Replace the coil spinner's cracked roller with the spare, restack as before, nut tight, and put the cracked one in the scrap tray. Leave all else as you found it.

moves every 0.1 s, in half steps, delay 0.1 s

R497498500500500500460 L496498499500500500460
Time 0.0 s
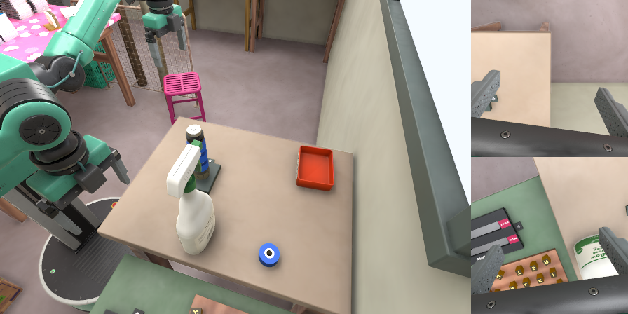C549 R437603310500600500546500589110e367559251 L451592433500600500546500589110e398554508

R497494500500506500460 L503496500500500497460
R497488500500514500460 L511496502498502493472
R497474500500532500470 L529494504496504483500
R497458503500552500500 L550492507492506472500
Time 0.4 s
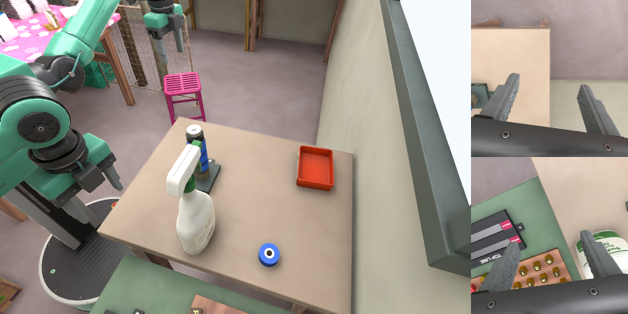C549 R437601311499600500556500583059e367558252 L454592433505600499548499588068e398556508

R499442504500570500500 L569490510492506461500
R499434504500582500500e489450528 L584488513490508454500
R499430504501588498500e486446531 L592484514488510450500
R499428504500590497500e487446533 L594482514488510447500
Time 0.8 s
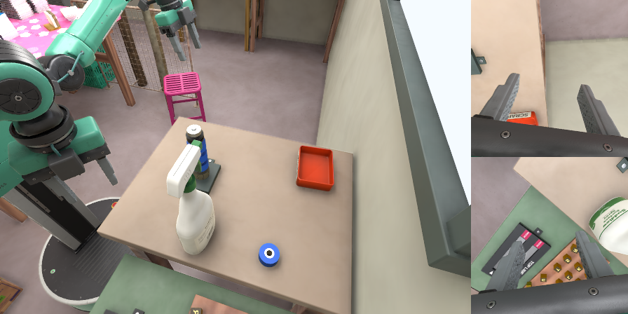C549 R438588312500600500592500540059e364548257 L471590436535593490551490585068e400566513

R499432504500584500500e489454533 L586482511490510451500
R500440503500576500500e491458535 L576484508492508458500
R499454502500560500500 L557488505494506468500
R497470500500540500500 L534490503496504478500
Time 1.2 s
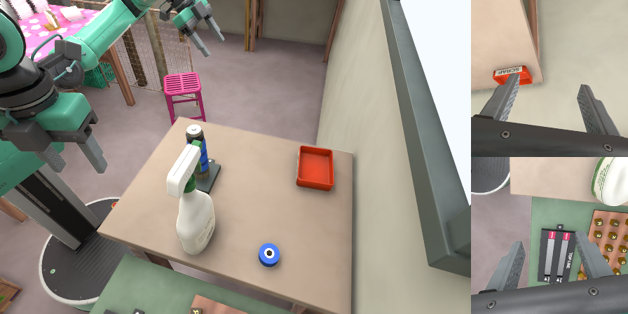C549 R438576313500600500599500487059e362539263 L488587438559578482552480583068e404582516

R496484499500520500500 L516492500498502487500
R496494499
hold
hold
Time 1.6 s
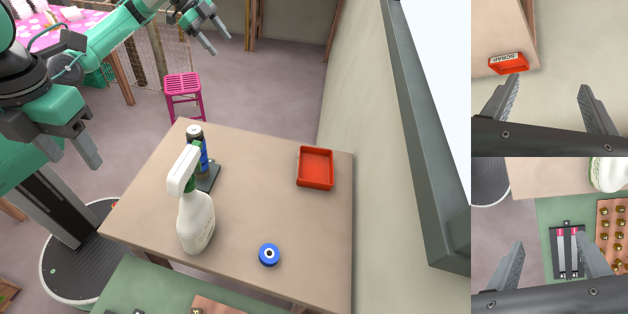C549 R438574313500600500598500478059e361538264 L490586438563575480551479583068e405586516

hold
hold
L494498500
R494498498 L492496501
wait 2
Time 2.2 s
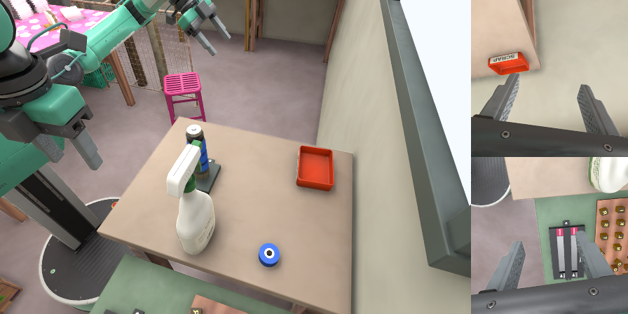C549 R438574312500600500598500478059e361538264 L490586438563575480551478583068e406586516

hold
hold
B500503498
R496498499 B501513493
L497500500498500499500 B502527486
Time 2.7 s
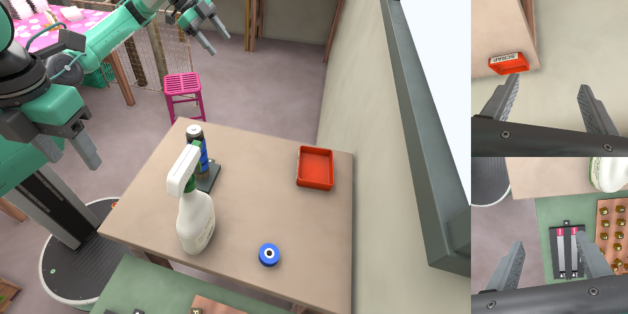C549 R438574312500600500598500478059e361538265 L490586438563575480552478583068e408587517

L500502506 B504541479
B505551474
B505558471
B505560470
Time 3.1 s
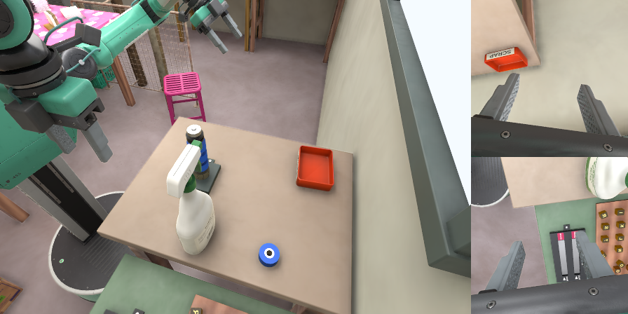C549 R442574318500600500596500473059e363538274 L501586441563574476556479580068e422588524

B506558470
B505551473
B504541478
B502529485
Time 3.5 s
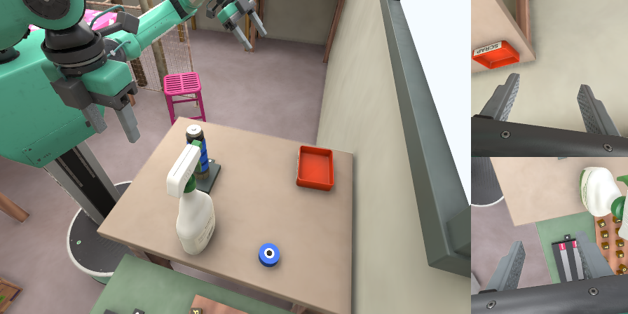C549 R452574330500600500593500464059e368538293 L521586446560574470563479575068e451587536

B501515493
hold
hold
R496498499
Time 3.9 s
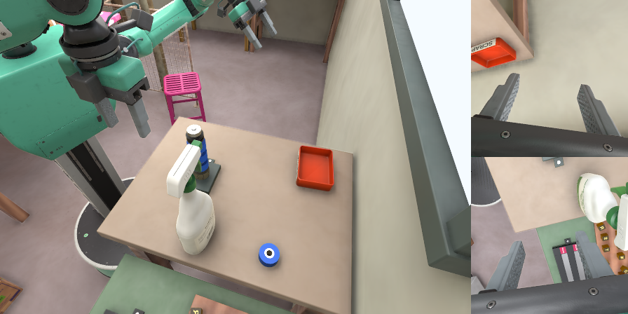C549 R453574331500600500593500462059e368538296 L525586447559574469564479573068e455587537

hold
hold
hold
hold
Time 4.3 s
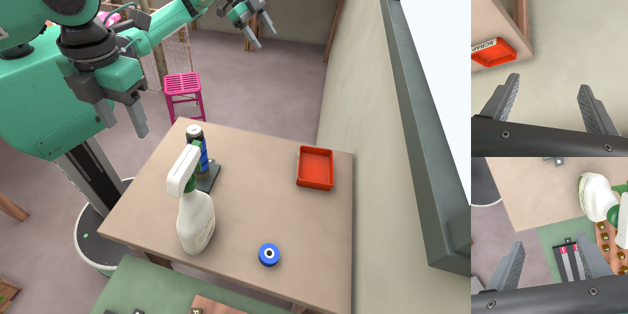C549 R453574332500600500593500462059e369538296 L525586447559574469564479574068e455588537

hold
hold
hold
R500498506500508500500 L502494494498502487500e499508502
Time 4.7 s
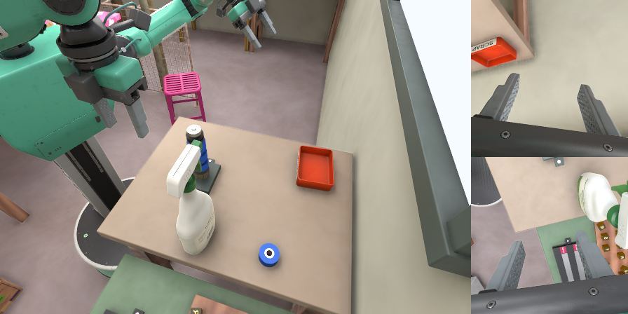C549 R453574331500600500593500462059e369538296 L525586446559574469564479573068e455588537

R504498511500520500500 L506490484495506472500e485504511
R511498521500540500500 L508482475494512455500
R519498530500558500500 L508474470493516441500
R524500540500574500500 L505468461498520426500
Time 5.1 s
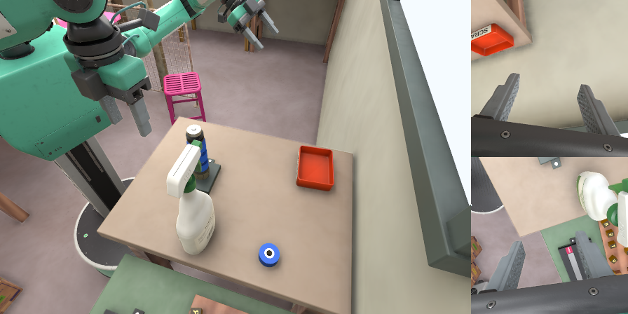C549 R455574334499600500583501444059e371536300 L527584443573558464562466571068e448585542

R530500545498584499500 L501464453502522416500
R531500543498584499500e527478558 L492464448506524417500
R530500539500578500500e524480558 L484466449510526421500
R527498539500578500500 L477466451515524422500
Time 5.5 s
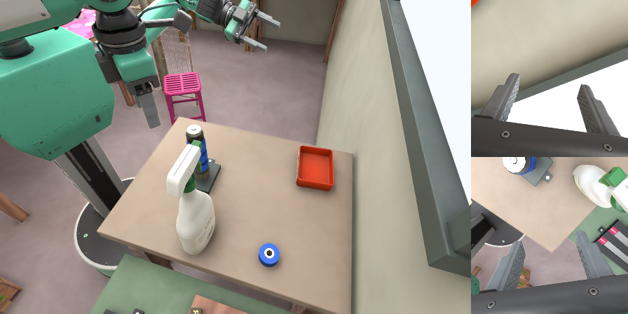C549 R462574343499600500539500408059e377531312 L527577433586513451544434561068e443585544

R527498539500576497500 L470470452518524425500
R527498539500578497500 L466474451519524426500
R525498538500574500500 L461478450522522429500
R524500537500572500500 L458482450522520432500
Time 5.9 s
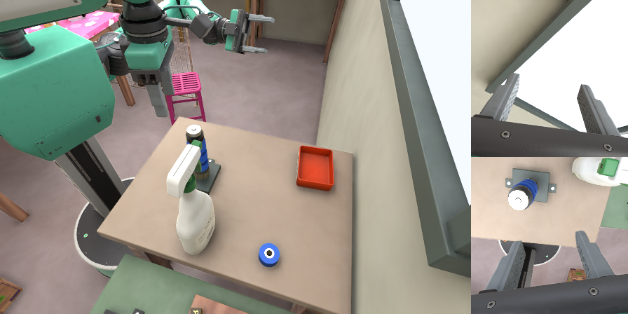C549 R468574352500600500484500401059e381529323 L522572423573477436512412545068e446592544

R521500534500566500500e522496554 L460486454523520435500
R517498529500556500500e517496547 L459492456523520438500
R513498525500548500500e518500540 L455496458523520440500
R511500518498538499500 L456498459523520443500
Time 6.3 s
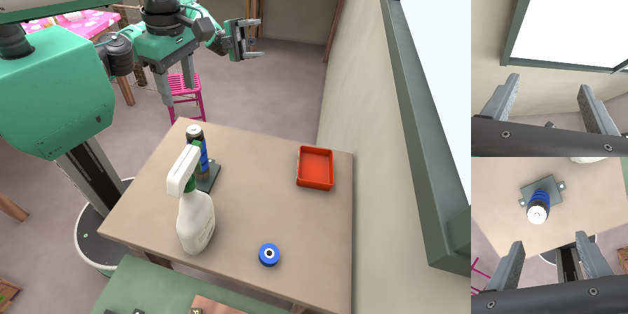C549 R473574358499600500443500418059e385528332 L514571414549461422476408531068e450596542

R507500514500528500500 L455504458525520444500
R503498508501518498500 L458508460523520446500
R500498506500512500500 L456512462525520447500
Re509506508 L454516462527520444500e524498481
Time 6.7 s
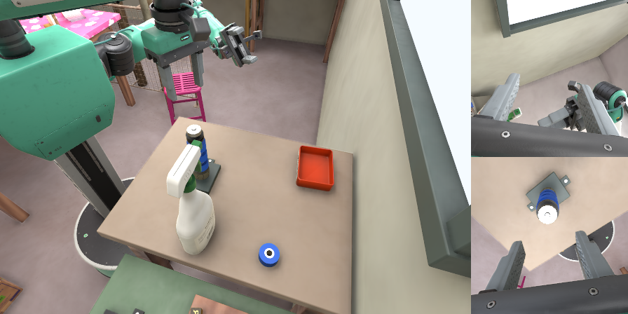C549 R475574361500600500428500430059e386528335 L506572406521461410446419522068e455598539

R496498502500502500500 L452520464529522443500e524500479
L458526466528522447500
L472516478519514466500
L485508490510506482500
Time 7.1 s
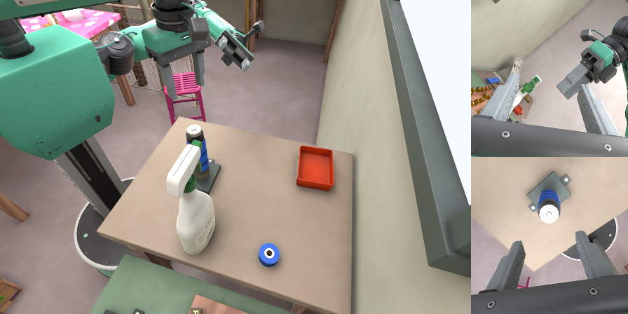C549 R475574361500600500427500432059e386528335 L499576400498474403424438518068e459598536

L491502498505502491500
L493502499502502494500
L493502499504502495500
L494502500504502495500
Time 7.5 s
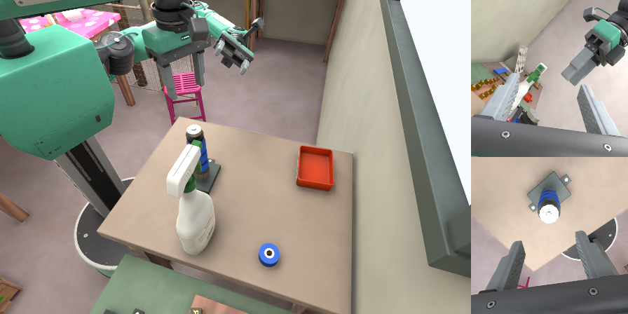C549 R475574362500600500427500432059e386528335 L497578398492480402419444518068e460599534

L496500502502502494500e500500500
L494502498504502493500e502490501
L492504493505502494500
L491500492505504491500
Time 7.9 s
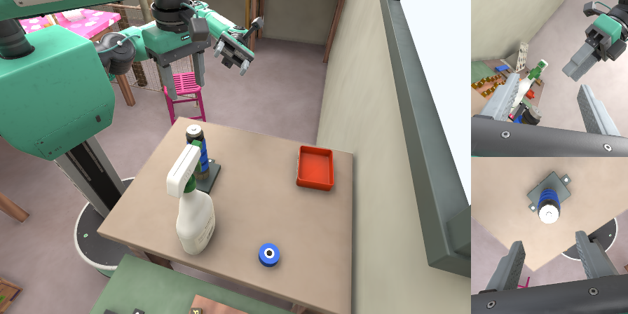C549 R475574361500600500427500432059e386529335 L497579399491482402418446517068e460599535

L489498491505504491500
L487502491506506490500
L487502491505506491500
L490502494504504493500
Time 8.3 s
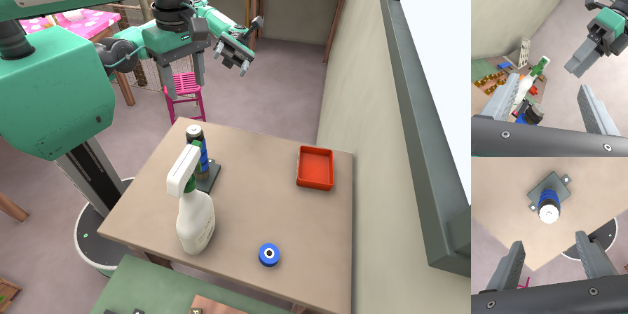C549 R475574361500600500427500432059e386529335 L496579397487486402415450518068e461593534

L491500498502502494500
R497498500 L492500501504502493500
L492502501505502494500
L491502498504502495500
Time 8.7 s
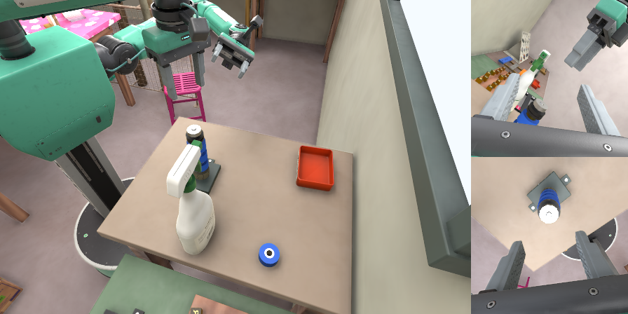C549 R476574361500600500427500432059e386529336 L495580396485489402414453518068e461590533

L493502496502502494500
L493502496502502494500e501476496
L493502499502502494500
L491502498504504493500
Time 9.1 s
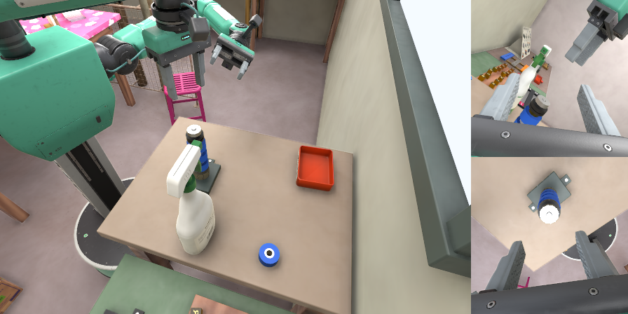C549 R476574361500600500427500432059e386528335 L494581395483492402412456519068e461586532

L491502498505504494500
L494500498504502495500
L493500499502502494500
L491502498504502493500
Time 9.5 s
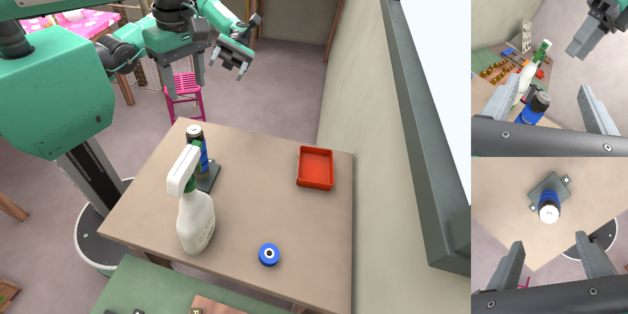C549 R476574361500600500427500432059e386528335 L494581395481495402411459519068e461583532

L491502498505502494500
L488506495506504490500e501468490
L479522487522514469500e498398463
L470540479538526448500e488328429
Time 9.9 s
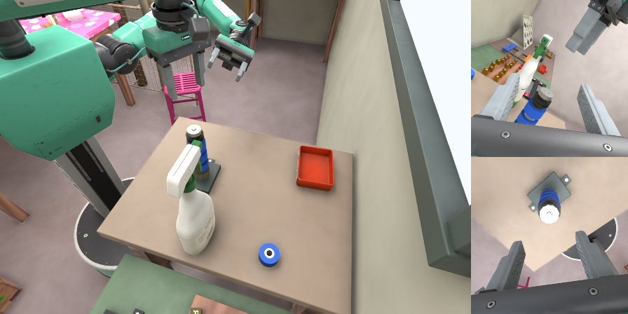C549 R476574361500600500427500432059e386528335 L493582394479499402409463520068e461579531

L469544475544530440500e478304401
L473542479543528445500e469326390
L482532490534520458500e465368403
L489522498525514471500e471414424
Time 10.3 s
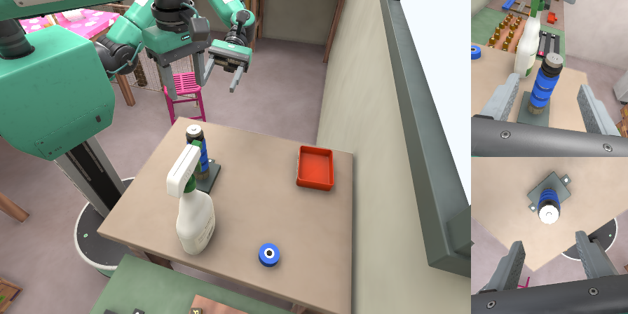C549 R475574361500600500427500432059e386528335 L487592390468540414406494533068e455537509

L494510500513508485500e484456457
Le496484480
hold
L497498500
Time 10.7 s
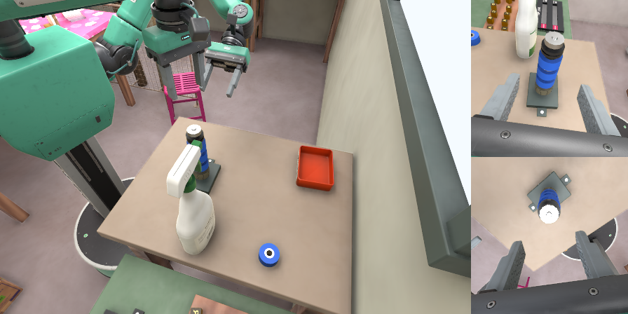C549 R476574361500600500427500432059e387528336 L487595390468550420407500537068e452532503

hold
hold
hold
R496498499 L496498499
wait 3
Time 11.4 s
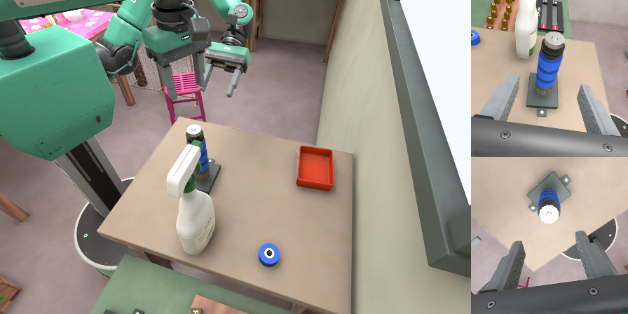C549 R475574361500600500427500432059e386528335 L487595389468550420407500537068e452532503

L500494500498498499500
R496498499 L504488501496496499500
L513480503491492498500e499506513
L523472507486486495500e494510522
L533462511478480494500e491516532
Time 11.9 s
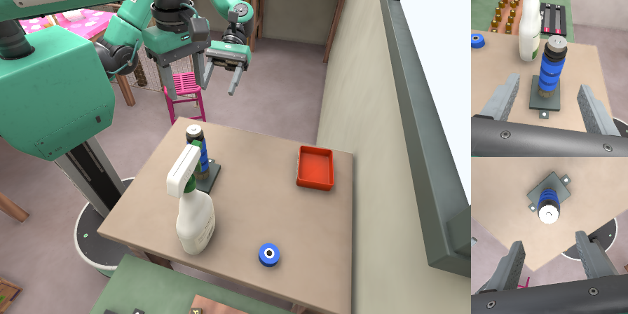C549 R475574361500600500427500432059e386528335 L489592390472547416406503533068e451533506

L542452516474476493500e489524543
L552444522471472493500e489530549
L559442530471466493500e485536553
R496498499 L566442540468462494500e484546558
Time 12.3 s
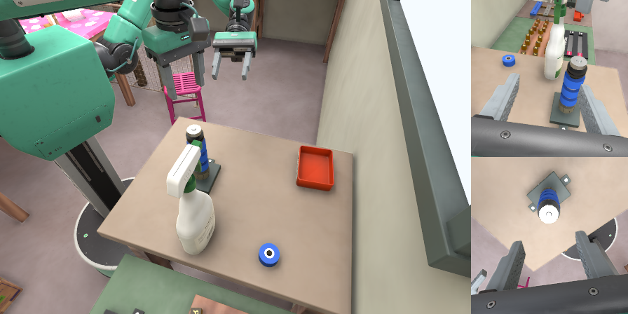C549 R475574361500600500427500432059e386528335 L499582394490531405402511514068e447538517

L571442549467458495500e486554562
L575448557467456498500e489562562
L575458563470456503500e493570560
L572472566472458508500e498578554
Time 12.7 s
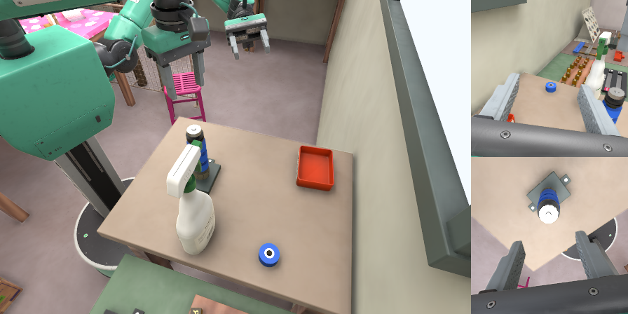C549 R475574361500600500427500432059e386528335 L515571405520508402403513481068e444550530

L568486565475458513500e502584549
L561504558480460517500e506588542
L551520548484466521500e514596536
L538534533489474525500e520594526
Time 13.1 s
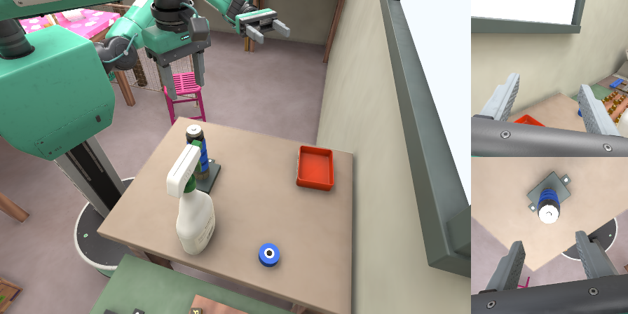C549 R475574361500600500427500432059e386528335 L529570418547497412412498453068e444568539

L525544514495482527500e525586514
L511554496501490530500e530584505
L499558483506496527500e534580498
L493554475514502520500e536570489
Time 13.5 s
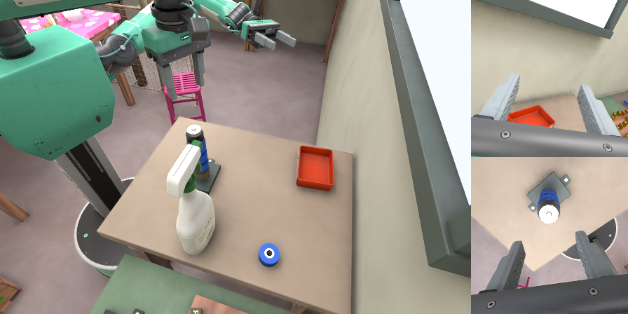C549 R475574361500600500427500432059e386528335 L535580420557505418420480443068e450585541

L488550471521508513500e537560485
L483546471526514507500e536550481
L477538469527520500500e533538481
L472534468525524498500e534534479
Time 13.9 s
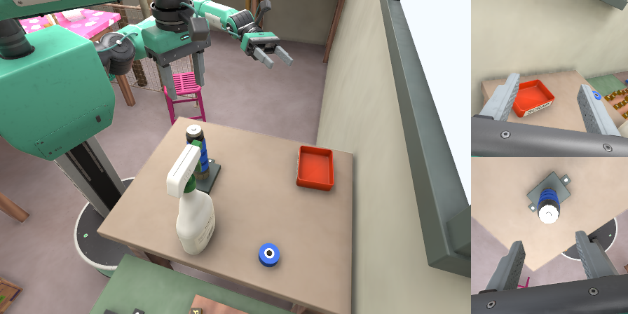C549 R475574361500600500427500432059e386528335 L532591415550522416418482446068e456595538

L468524467522526496500e531530477
L462518467521528494500e530524478
L461514471518528495500e527518478
L466506475512526495500e521514482
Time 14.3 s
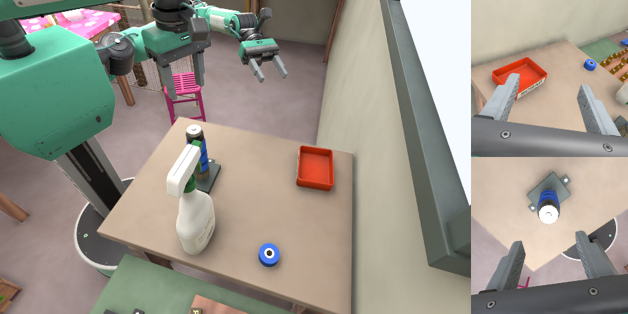C549 R475574361500600500427500432059e386528335 L527596409536533413409491459068e461599534

L469504478510522495500e519512485
Re507504501 L475502483507516495500e515506486
L481500489504510498500
L488496495503506500500
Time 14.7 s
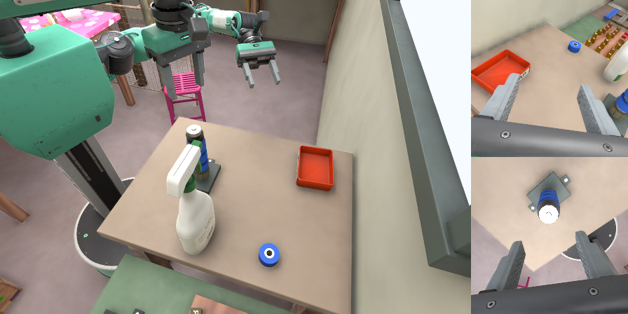C549 R475574361500600500427500432059e386528335 L521598404523539411403497474068e465601531

hold
hold
hold
R497504500500510500500 L490498496501504498500
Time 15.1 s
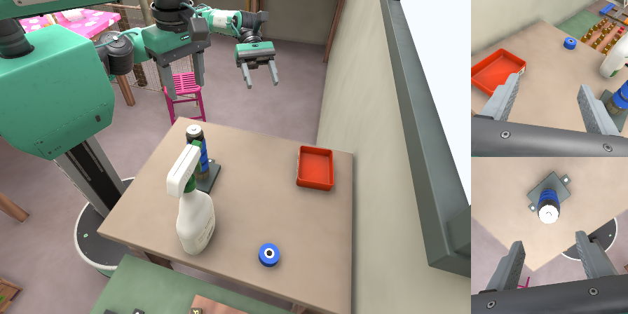C549 R475574361500600500427500432059e386528335 L520598404521540411403497476068e465602531

R497510500500522500500 L483498493501508498500
R496522502500540500500 L469496486501514498500
R494530500498556499500 L455494482504520498500
R494542500498574499500e502506501 L443492477504528498500
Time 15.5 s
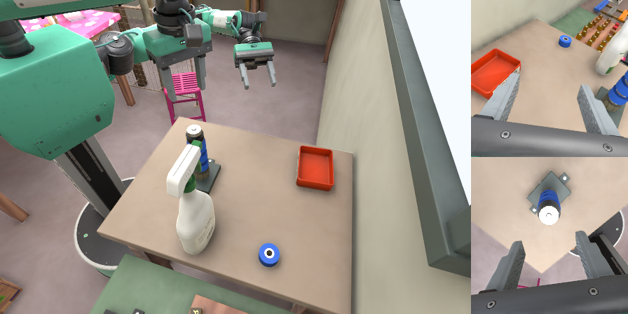C549 R475577361499600500414500448059e386527336 L516598402514541410401498483068e466602529

R496548502501586498500e507514492 L436492473505534497500e523506477
R497552500501592498500e509514492 L432492472507536498500e527504473
R497550500500592500500e510510495 L430490471507536498500
R496544502500582500500e511508496 L429494472507536498500
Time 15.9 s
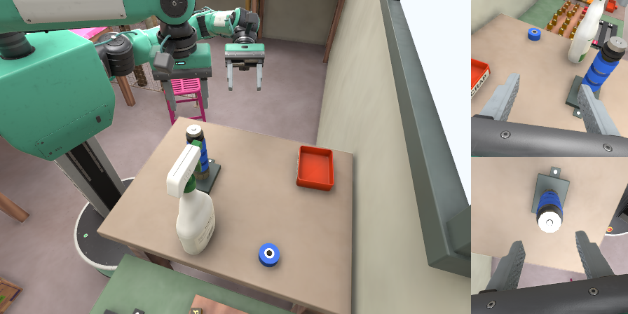C549 R475588361500600500400500507059e386528334 L503597397494545411400500507068e471604524

R496538502500568500500e509506502 L432492475505534497500
R494526500500550500500 L438492477504530498500
R494514500500530500500 L448494481504526498500
R496504502500514500500 L462496488504518498500
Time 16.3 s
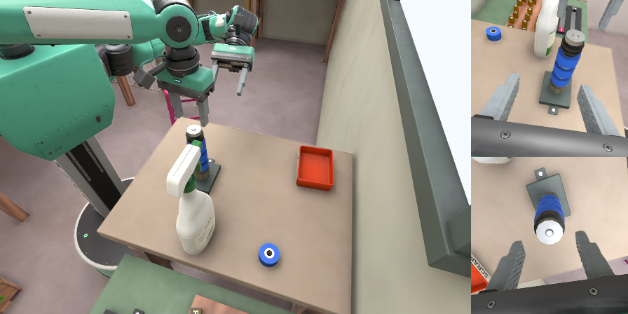C549 R475595362500600500413500549059e386528335 L490596392474549416404500529068e477605517

R497502500 L475496492503512500500
hold
hold
L497498500
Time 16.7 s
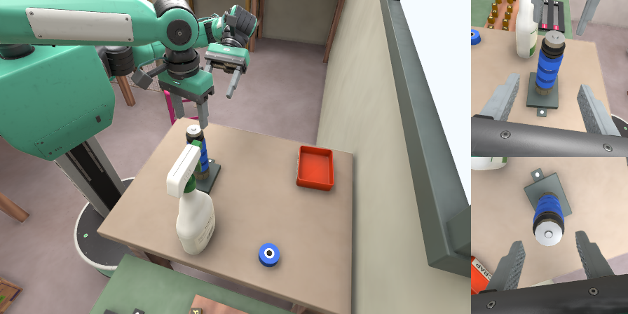C549 R475596362500600500415500552059e386528335 L486595390468550419407500537068e479606515

hold
R496498499500502500500
R496502499500504500500
R497508500501508498500
R497516500501516498500
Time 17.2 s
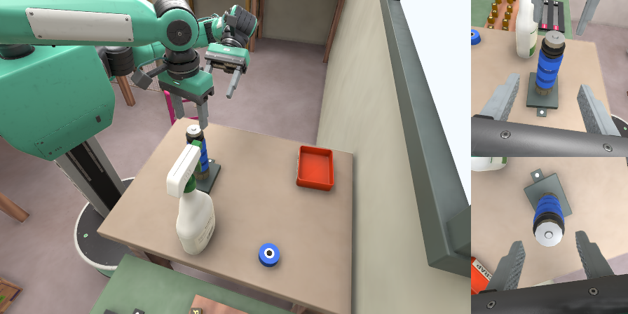C549 R475596362500600500416500554059e386528335 L486595390468550419407500537068e479606515

R497524497500522500500
R497528500498526499500
R497530500498526499500
R497522500500520500500
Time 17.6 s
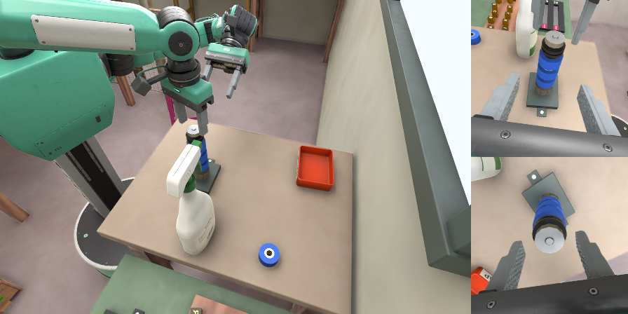C549 R475601362500600500424500565059e387528336 L486595390468550419407500537068e479606515

R496512499500512500500
R496504499500506500500
hold
R497498500
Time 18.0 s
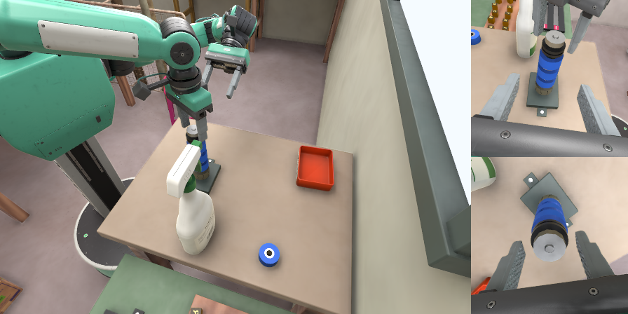C549 R475604362500600500432500573059e387528337 L486595390468550419407500537068e479606515

R497498500500500500460
R497498500500500500460
R496498499500500500460
R496498499501500498490
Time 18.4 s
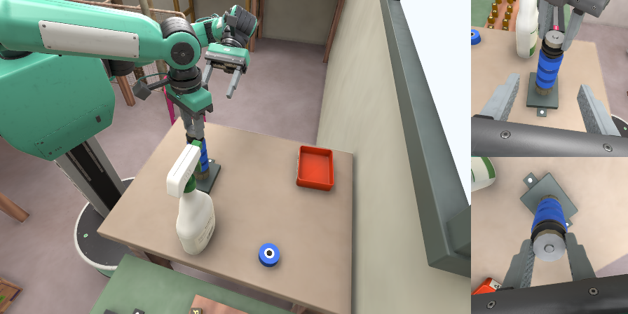C549 R475604362500600500432500573035e387529337 L486595390468550419407500537068e479606515

R496498499501492498490
R496498499500456500490
R496498499500414500500
R497498500500392500500
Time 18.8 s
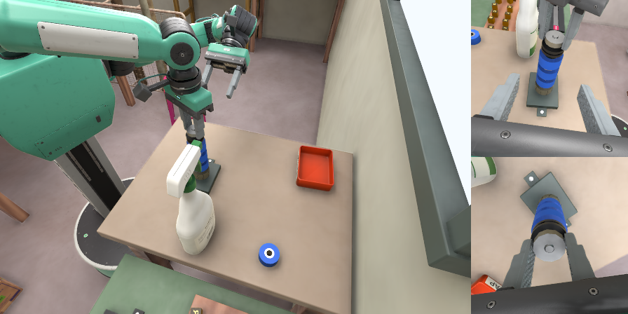C549 R475604362500600500418500558035e388530333 L486595390468550419407500537068e479606515

R496498499500390500500
R497496500498388499500
R497496500500388500500e515530468
R497496500500388500500
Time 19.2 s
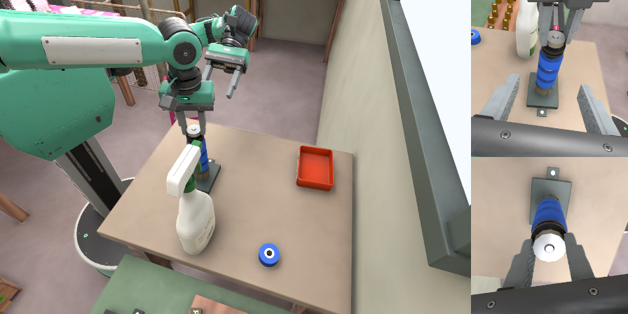C549 R475604362500600500402500482034e390536325 L487595390468550419407500537068e478606515

R496496499501390498500
R496496499501392498500
R496496499500390500500
R496496499500388500500e514532481
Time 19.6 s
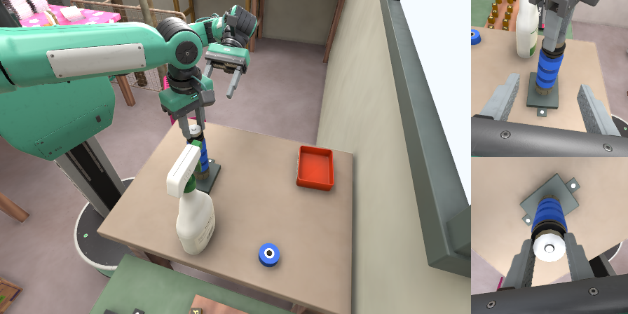C549 R475604362500600500444500417034e393543318 L487595390468550419407500537068e478606515

R498496499501388498500
R498496499501390498500
R497496497501390498500
R497496497500388500500
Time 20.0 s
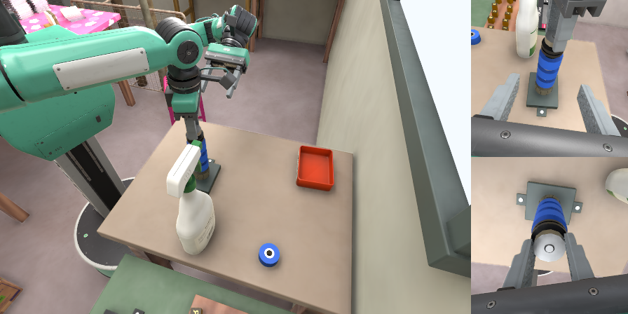C549 R475604362500600500521500402034e395549314 L486595390468550419407500537068e478606515

R497496497500390500500e512528489
R497496497501390498500
R497496497501390498500
R497496497500388500500
